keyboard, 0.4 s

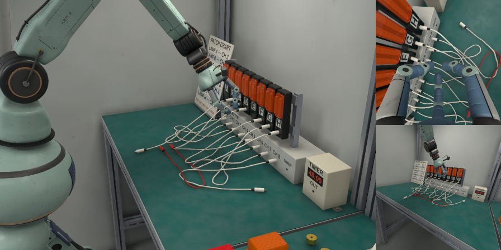R 125 485 1247, 51 83 -22, -86 50 -13, 20, tips 0 -19 146, 15 9 146, -15 9 146. Base. Camera 681, -1 40 92, 100 2 0

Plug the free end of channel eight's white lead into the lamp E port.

> d30 f15 s107 i13 e12 j10 z4
